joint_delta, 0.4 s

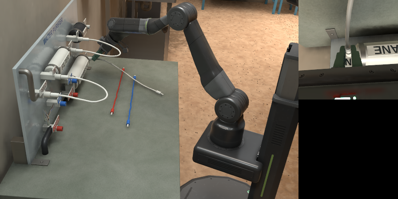R joints 6 46 55 26 46 -42, 801 -62 94, 60 25 -76, -40 92 -1, 12. Torso joints 292. Base. Camera -177 1373 890, 36 -78 -52, -90 -44 5

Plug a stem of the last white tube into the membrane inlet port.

R500501499500501501518 B499500500
